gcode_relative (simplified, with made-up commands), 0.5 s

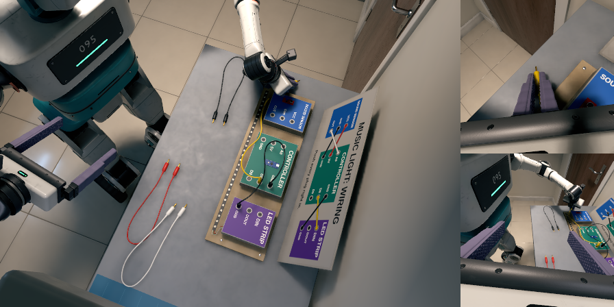R 314 -170 357, -15 86 -49, 99 15 -4, 128. L 495 431 17, 22 57 -79, 93 -37 0, 10. Camera 732 -214 1071, -21 28 -94, 78 63 2

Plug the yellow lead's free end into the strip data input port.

T2 G91 G1 X-26.9 Y-17.8 Z29.2 A-1.3 B-0.9 C0.2 S5.1
